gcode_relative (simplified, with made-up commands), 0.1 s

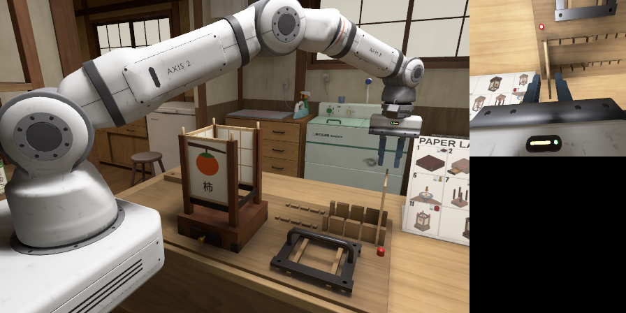R 648 -439 237, 0 0 -100, -1 100 0, 26. Base. Camera -166 -444 482, 83 48 -30, 50 -87 -2

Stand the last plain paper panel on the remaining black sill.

G91 G1 X0.3 Y-0.1 Z-12.6
